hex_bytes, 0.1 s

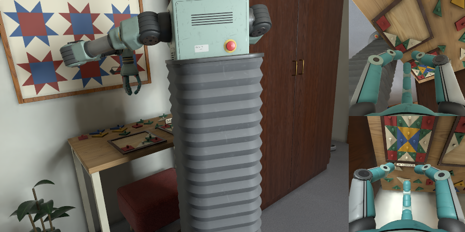R 5 190 1448, 0 100 -1, -99 0 -13, 43, tips 0 -37 147, 22 13 147, -22 13 147. L -244 177 1248, -1 100 -1, -54 0 84, 21, tips 0 19 146, 16 -9 146, -16 -9 146. Base. Camera 462, -2 26 97, 100 9 0

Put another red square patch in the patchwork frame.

80E8127FA800800800CBF80083E8007D77E98018297E98018167FB8017FD7F8800D8F800800800800800800800800800784911783
